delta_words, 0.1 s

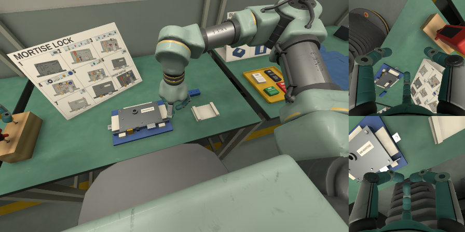R -3 404 307, -1 100 1, 73 1 -68, 15, tips 0 -15 132, 14 8 132, -13 8 133. L -488 308 166, 1 100 0, -100 1 9, 76, tips 0 50 147, 39 -22 147, -38 -22 147. Base. Camera 537, 0 82 57, 100 0 0

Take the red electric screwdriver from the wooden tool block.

R right 85 up 17 away 10 tipaway 0 open 1t500500500i500500500m500500500 L left 30 up 19 away 10 ccw 27 close 6t500499500i496502500m504502500 B500500500
